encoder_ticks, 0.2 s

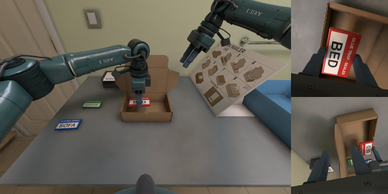R joints 113 27 -103 51 -51 89 -66, 597 -170 234, 3 42 -91, -100 -1 -4, 40. L joints 96 14 -88 77 -85 95 -26, 502 25 101, -1 1 -100, 100 1 -1, 54. Torso joints 295. Base. Head 0 38. Camera 116 0 416, 79 0 -61, 0 -100 0
3336,2360,878,2628,1470,3065,1299,40,3141,2205,1049,2928,1083,3132,1758,54,295,0,0,2048,2048,2477

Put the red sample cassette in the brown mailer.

3336,2359,878,2628,1470,3065,1299,40,3118,2138,1034,2832,1059,3106,1718,44,294,0,0,2048,2048,2477
